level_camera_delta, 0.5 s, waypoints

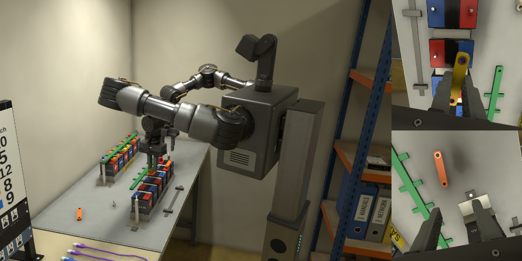R -118 619 1453, 0 100 -1, 94 -1 -34, 44. L -159 601 1178, -1 100 1, -92 -1 39, 15. Base. Camera 749, 2 33 94, 100 -5 0

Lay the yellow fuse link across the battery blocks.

R494570550501506500500 L534508499500478499494 B500500500
